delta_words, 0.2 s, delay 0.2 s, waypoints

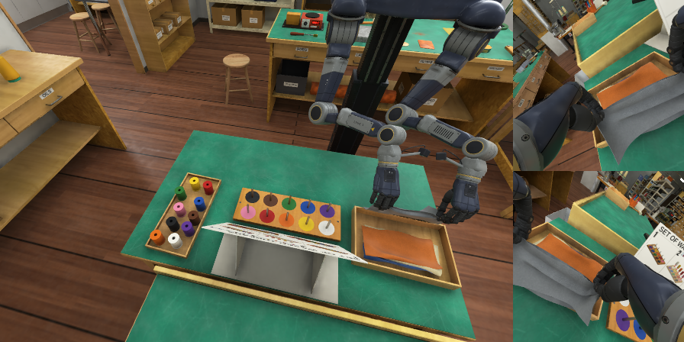R 448 704 435, 9 99 -13, -22 -10 -97, 0, tips 13 46 122, 18 57 125, 3 57 125, -13 52 122, -27 54 110. L 621 704 391, -14 99 -8, 22 11 97, 0, tips 15 -45 122, 16 -59 126, 3 -57 125, -12 -50 121, -27 -52 109. Base. Camera 836, 0 77 64, 100 0 0

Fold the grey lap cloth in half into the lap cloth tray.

R left 8 down 8 near 36 tipaway 3 tipright 1t506525485i502480492m501492496r500501500l500501500 L left 7 down 8 near 36 tipaway 4 tipright 1t504473486i504523491m501509496r500500500l500500500 B500500500
